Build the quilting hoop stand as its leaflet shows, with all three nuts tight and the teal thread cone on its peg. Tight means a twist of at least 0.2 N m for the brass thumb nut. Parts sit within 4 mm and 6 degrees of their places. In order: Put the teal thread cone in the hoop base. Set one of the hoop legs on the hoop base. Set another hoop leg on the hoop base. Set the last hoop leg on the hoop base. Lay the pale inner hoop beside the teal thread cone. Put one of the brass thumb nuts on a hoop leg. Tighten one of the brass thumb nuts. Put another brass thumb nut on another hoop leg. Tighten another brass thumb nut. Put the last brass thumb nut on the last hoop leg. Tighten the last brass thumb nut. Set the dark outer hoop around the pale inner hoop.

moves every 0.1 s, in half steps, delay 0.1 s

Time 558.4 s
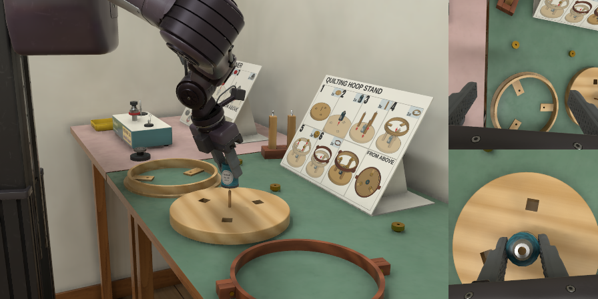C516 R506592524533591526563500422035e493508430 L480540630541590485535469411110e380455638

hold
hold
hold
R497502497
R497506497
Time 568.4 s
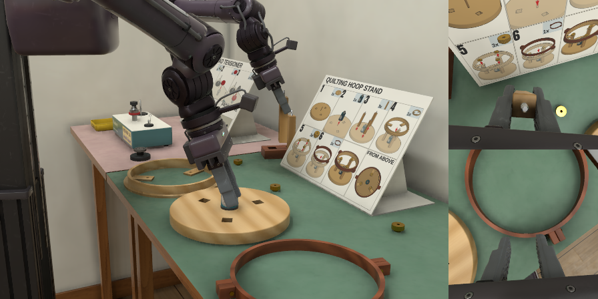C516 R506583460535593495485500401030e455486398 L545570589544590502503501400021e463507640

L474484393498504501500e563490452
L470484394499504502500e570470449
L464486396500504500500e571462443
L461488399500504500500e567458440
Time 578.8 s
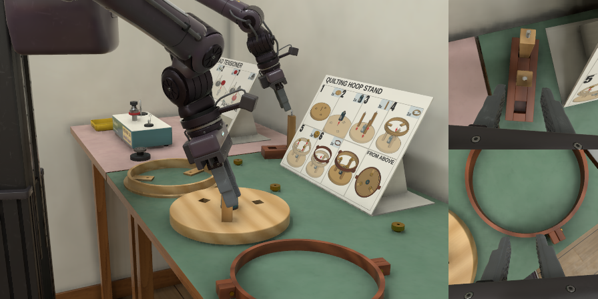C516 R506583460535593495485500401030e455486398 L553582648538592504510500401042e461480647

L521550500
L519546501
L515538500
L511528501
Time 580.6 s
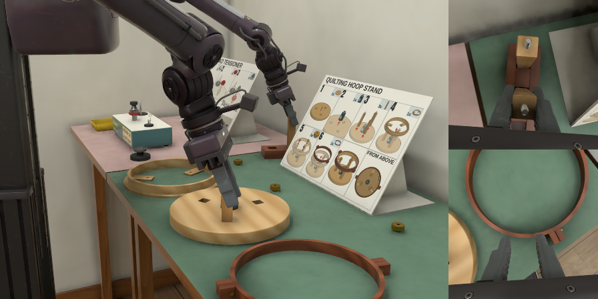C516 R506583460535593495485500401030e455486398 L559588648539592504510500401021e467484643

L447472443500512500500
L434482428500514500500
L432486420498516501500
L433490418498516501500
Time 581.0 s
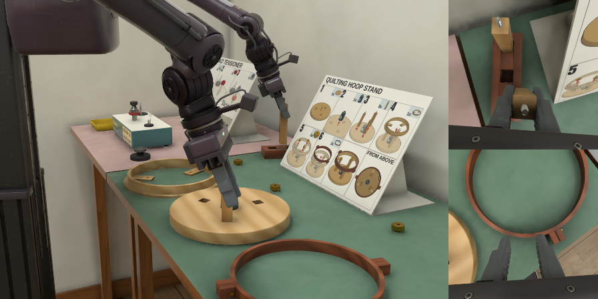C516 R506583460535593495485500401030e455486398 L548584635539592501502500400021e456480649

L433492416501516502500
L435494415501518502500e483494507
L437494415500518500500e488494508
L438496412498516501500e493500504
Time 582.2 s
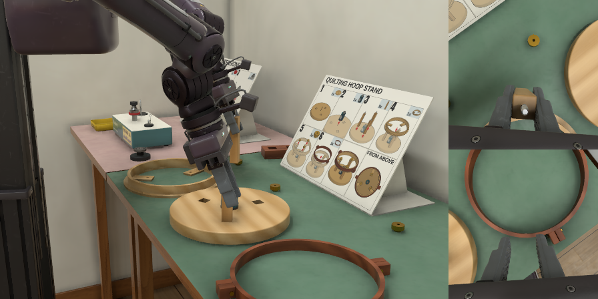C516 R506583460535593495485500401030e455486398 L508582573536592485463500407021e461481647

L453502406500516500500e568516450
L455504405500516500500e572520443
L458504402500516500500e575524429
L461506407500516500500e569524423
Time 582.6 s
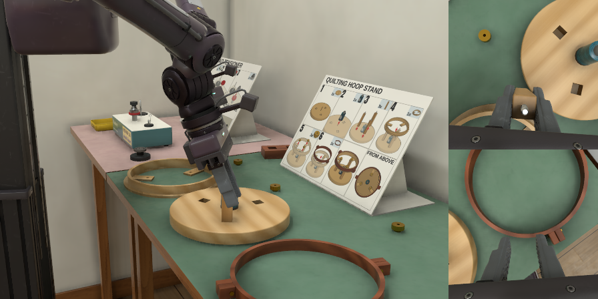C516 R506583460535593495485500401030e455486398 L498583552534592481451500413021e477485634

L466510414500514500500
L472512427500512500500
L479512444498510501500
L485514463498508501500
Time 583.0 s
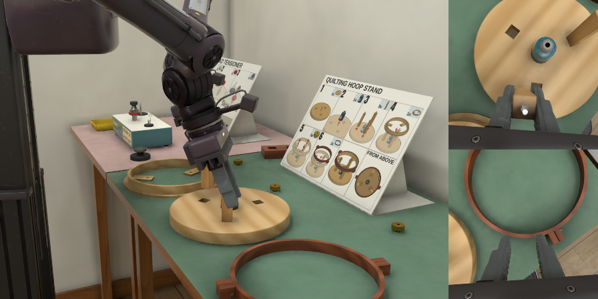C516 R506583460535593495485500401030e455486398 L493586535532592478443500418021e488491619

L490514480
L494508494
hold
L498498501500502500500
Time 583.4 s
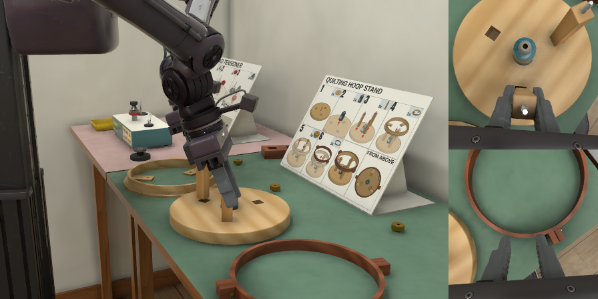C516 R506583460535593495485500401030e456486398 L492588532532592477442500419021e489493616

hold
hold
hold
hold
L497500505
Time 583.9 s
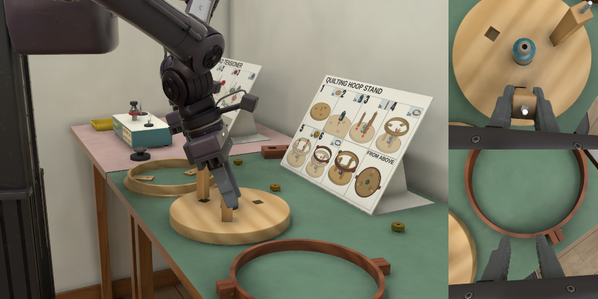C516 R506583460535593495485500401030e455486398 L492588532531592477441500419021e489493616

hold
hold
hold
L501500502
L501504502
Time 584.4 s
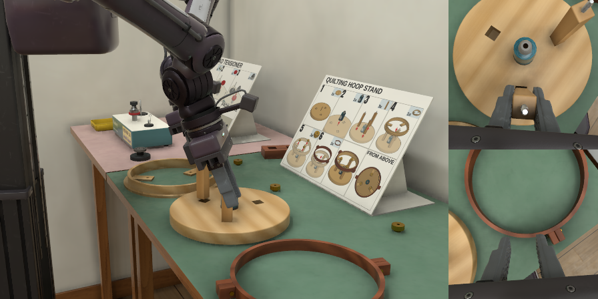C516 R506583460535593495485500401030e455486398 L492588532531592477441500419021e489493616

L500506500
L498506501
L499506502
L499506502
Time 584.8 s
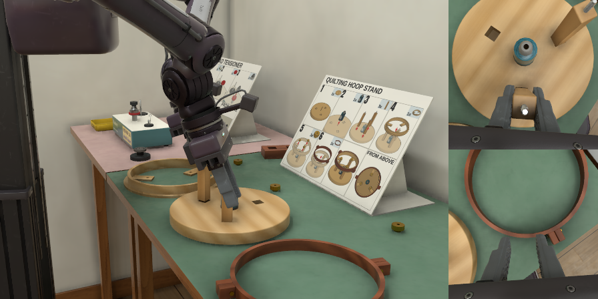C516 R506583460535593495485500401030e455486398 L492590532531592477441500419021e488494616

L498508501
L496510501
L497510503
L497510503
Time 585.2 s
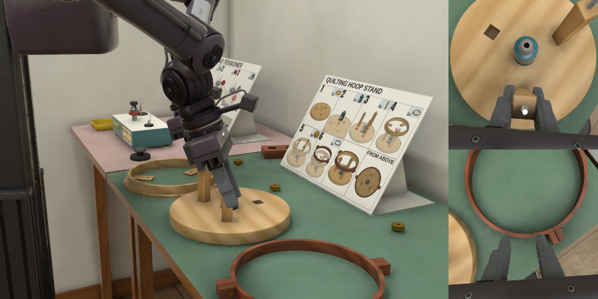C516 R506583460535593495485500401030e455486398 L492592532532592477441500419021e488495616

L497510503
L499510502
L499510502500500500500
L497510503
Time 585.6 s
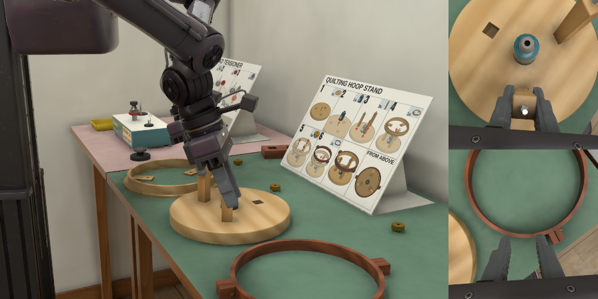C516 R506583460535593495485500401030e455486398 L492595532531592477441500419021e488496616

hold
hold
L499498502
hold
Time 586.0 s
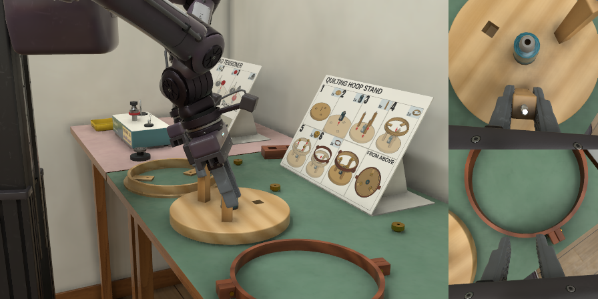C516 R506583460535593495485500401030e456486398 L492595532532592477441500419021e488496616

hold
hold
L498500501499500498515
hold
L499500502500500500500
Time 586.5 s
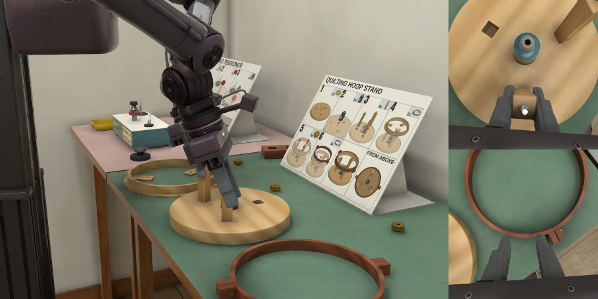C516 R506583460535593495485500401030e456486398 L492595532532592476441500419021e488497616

hold
L498498501
hold
R497496505500498500500 L494496502
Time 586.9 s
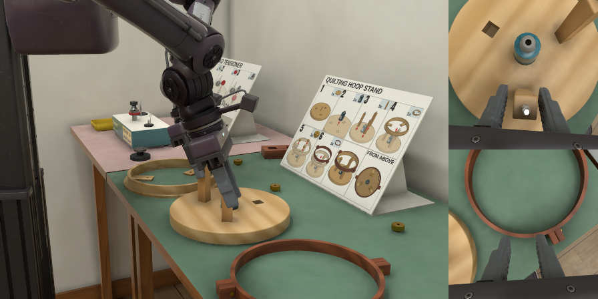C516 R506583460535593495485500401030e455486398 L493595532532592477441500419036e488497616

R500488521500494500500 L491488505
R506480542499488498500 L490478509
R515480569501482498500 L487464512
R523484589501476498500 L484450517500498500500
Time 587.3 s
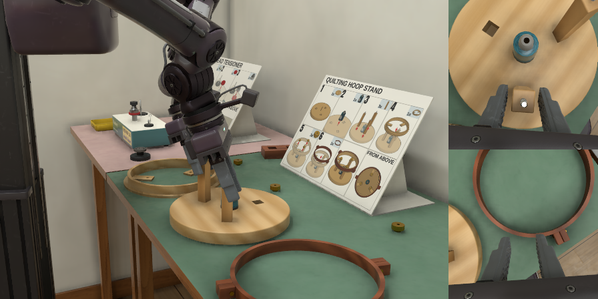C516 R508580468536593499494501400030e462489400 L490590533532592476441500419036e487494618

R524490601499474498500 L494434527502494499500
R524496606499472498500 L506428542502488499500
R517502606500472500500e585534568 L521436563500486500500
R510504608501472498500e576528573 L534448577499486498506
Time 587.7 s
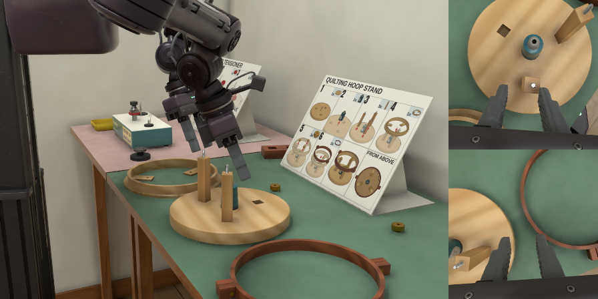C516 R513579488537593506513501401030e481498413 L491577540533592479446500416036e483485627

R502506610501472498500e567530576 L543464587499484498500
R497508607501472498500 L548476588500484500500
R491512607501472498500 L550484589500486500500
R483516603501472498500 L554488588499486498500
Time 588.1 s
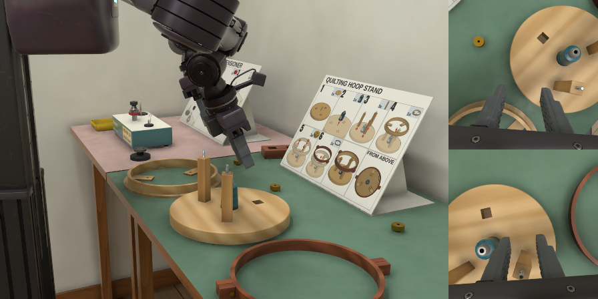C516 R513581515536592515536501407030e494505431 L503570562536592483458500409042e467479643

R476518601501472498500 L556494588499484498500e436488543
R468518600501472498500 L555496586501484498500
R463520597501472498500 L555498586501486498500
R458524594501472498500 L555500586500486500500
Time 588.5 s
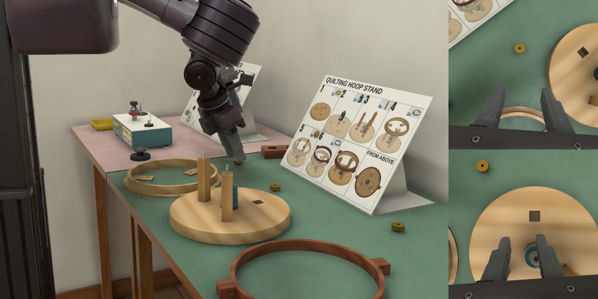C516 R508585535534592522553501415030e500512449 L514569579539591487467500406042e453478651

R450526590502472499500 L558502587500484500500
R446528585502472499500 L557504585501484498500
R446532577501474498500 L557506583501484498500
R447536566501476498500 L558506583499484498500e504494499
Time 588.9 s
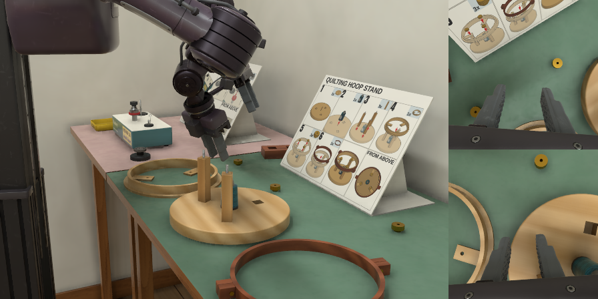C516 R495593557529591530572500430030e501517465 L528570602541591492480500402042e448478653

R457536551502480499500 L557506583499486498500
R471534536502482499500 L558506581501486498500
R484528522502488499500 L558508581501484498500
R495520510502492499500 L560508580499484498500
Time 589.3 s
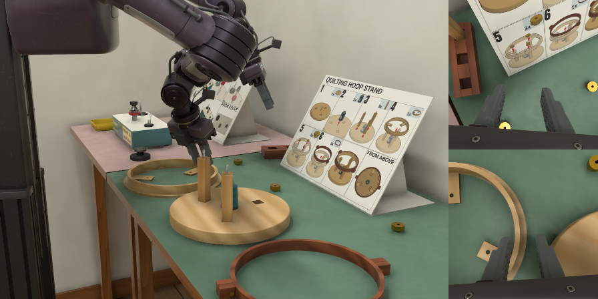C516 R489600566525591533580500440030e500519473 L540572618543590496490500401042e450478652

R497510503 L560510580500484500500
L559510578502486499500
L558512574501486498500
L554512567501486498500
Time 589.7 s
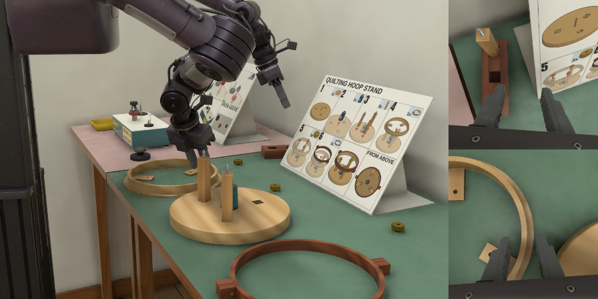C516 R488602567524591534581500442030e500519473 L554575637543590501501500400042e458480649

L545510553499488498500
L539508538499492498500
L528508523502494499500
L520504511502496499500
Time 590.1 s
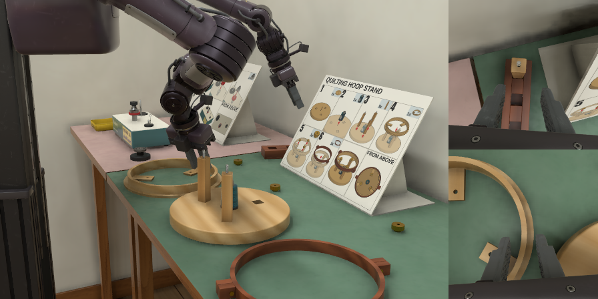C516 R488602567524591534581500442030e500519473 L564578648543590504509500400042e466483644

L509500503
hold
hold
hold
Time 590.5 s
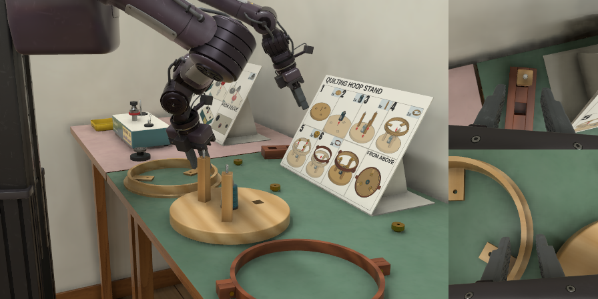C516 R488602567524591534581500442030e500519473 L566579649543590505510500401042e467483643

hold
L496496495
hold
hold
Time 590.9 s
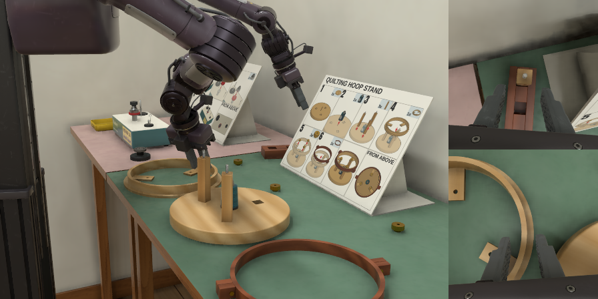C516 R488602567524591534581500442030e500519473 L566579649544590505510500401042e467483643

L499500496
L505514496
L514528498
R499500498 L520542498
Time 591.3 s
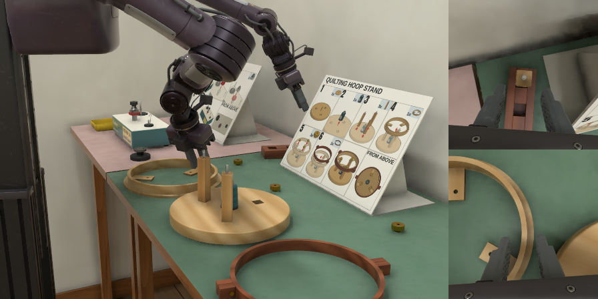C516 R488602567524591534581500442030e500519473 L568582649543590505510500401042e470485641

L523548499
L520544498
L516536499
L510526499
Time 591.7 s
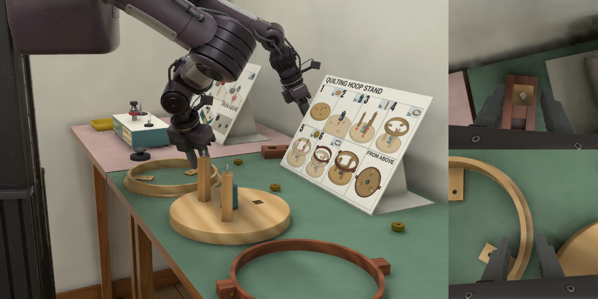C516 R489602567524591534581500442030e500519473 L573593649543590504510500401042e477493633

L506516498500500500467
L500508500
L498502499
hold
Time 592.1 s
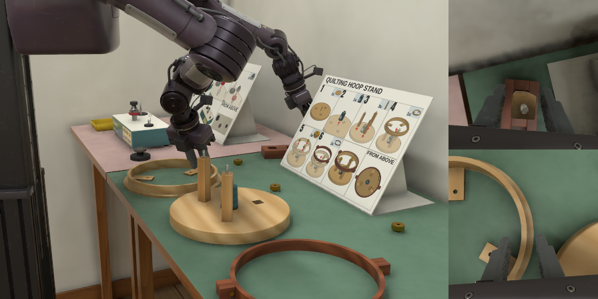C516 R488602567524591534581500442030e500519473 L574596650543590504510500401042e479496629

hold
hold
hold
hold
hold
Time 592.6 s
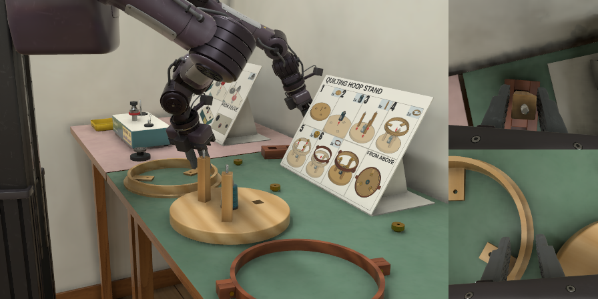C516 R488602567524591534581500442030e500519473 L574596650543590504510500401022e479496629

hold
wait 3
L494496495
hold
hold
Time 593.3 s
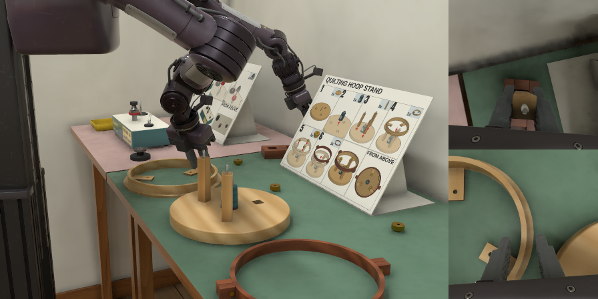C516 R488602567524591534581500442030e500519473 L574596650543590504510500401021e479496630

hold
L497486497
L495472497
L496458499
L491448497
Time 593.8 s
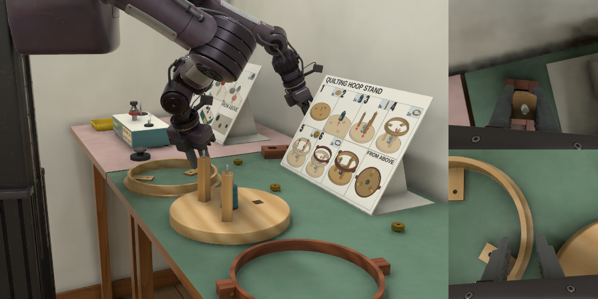C516 R488602567524591534581500442030e500519473 L574591650543590504510500401021e477492632

L462442493500510500500e465454544
L432442483500520500500e439444562
L416446465500526500500
L414452445500528500500
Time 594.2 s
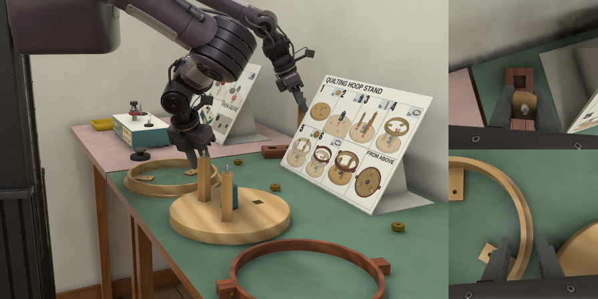C516 R488602567524591534581500442030e500519473 L562579646544590499498500400021e464481645

L423462425500530500500
L433474412498530501500
L443484400499528502500
L449490394501528502500
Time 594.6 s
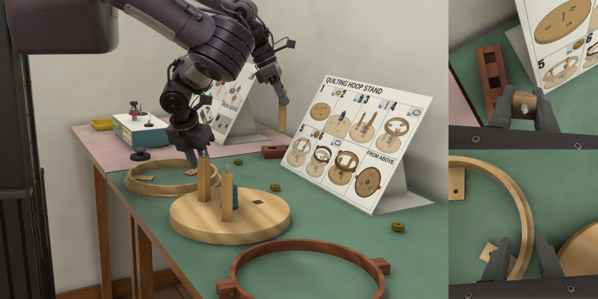C516 R488602567524591534581500442030e500519473 L546572624542590489474500403021e452477652

L455494392500528500500
L459498393500528500500
L461502393500528500500e522498491
L464504390498530501500e533498486
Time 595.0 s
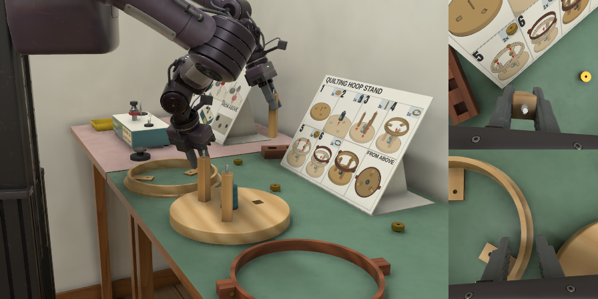C516 R488602567525591534581500442030e499519473 L538573601539590480454500411021e452477651

L468506388498528501500e540496480
L468508388500528500500
L471508390500528500500
L473512389500528500500
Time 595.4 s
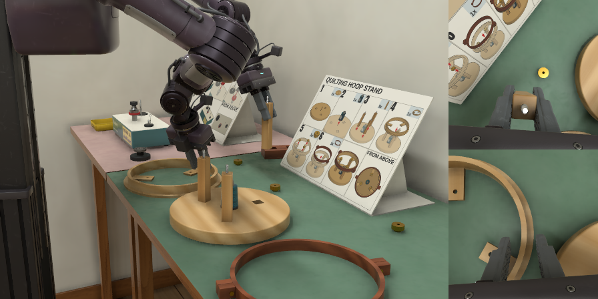C516 R488602567524591534581500442030e500519473 L532575580534590473438500422021e462477646

L473514389500528500500
L473514391500528500500
L475516390500528500500
L477518390500528500500e563512439
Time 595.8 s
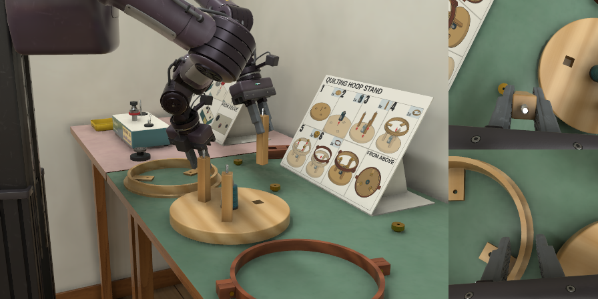C516 R488602567524591534581500442030e500519473 L527579552526590465421500439021e475481636

L479522396500526500500e558512436
L479524402500524500500e550518437
L481522418499522498500e539520442
L485522436499518498500
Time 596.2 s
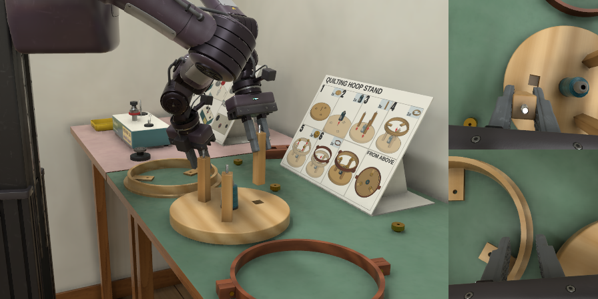C516 R488602567524591535581500442030e499519474 L523585533520590461411500454021e486484622

L489520457500512500500
L492516475500508500500
L497508489
hold
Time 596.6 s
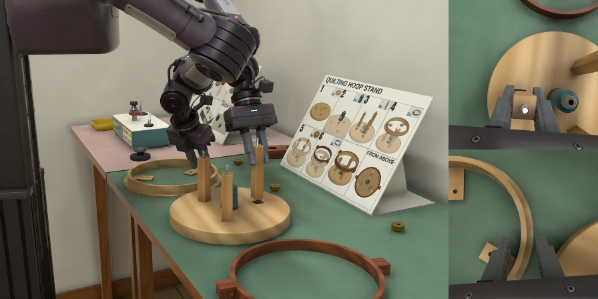C516 R488602567524591535581500442030e499519474 L522588528518590460409500459021e489487617

hold
hold
hold
L500500500
L501502502
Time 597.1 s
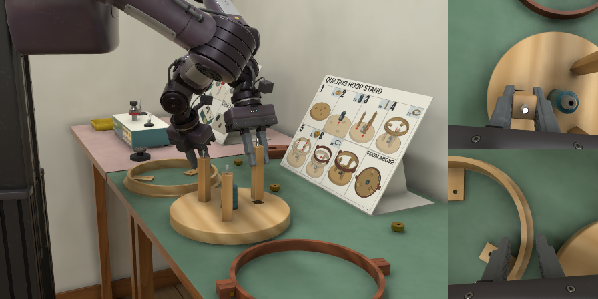C516 R488602567524591534581500442030e499519474 L522588528518590460409500459021e489487617

hold
hold
hold
L499500498
L499504498
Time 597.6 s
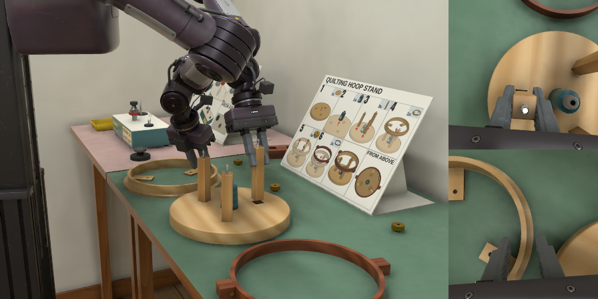C516 R488602567524591534581500442030e499519474 L522588528518590460409500459021e489487617

L499506496
L499506498501500502500
L499504498
L499506498
